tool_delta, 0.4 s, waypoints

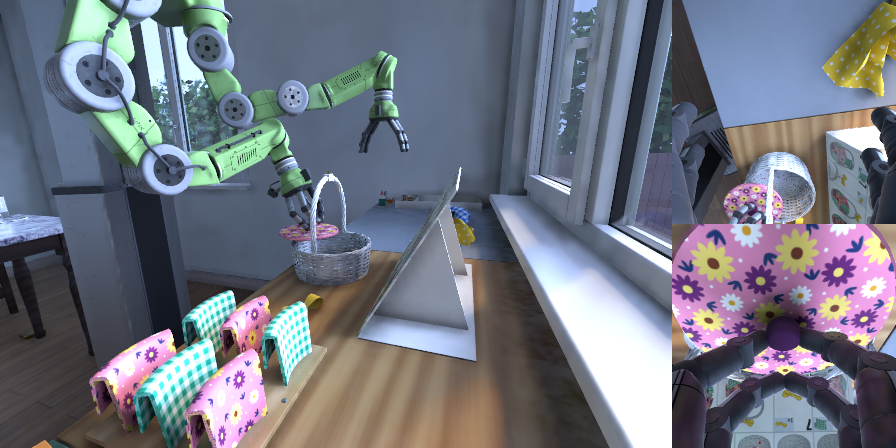R -67 193 820, 41 90 -17, 37 0 93, 19, tips 18 -17 146, 18 17 147, -18 6 143, -18 -6 143. L 159 11 1083, 0 100 0, 86 0 -52, 126, tips 18 74 147, 18 -74 147, -18 -74 147, -18 74 147. Base. Camera 328, -1 24 97, 100 4 0

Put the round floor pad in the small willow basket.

R462495547499501499485t500510496i499484494m500495498r500504498 L500500500500500500500 B500500500
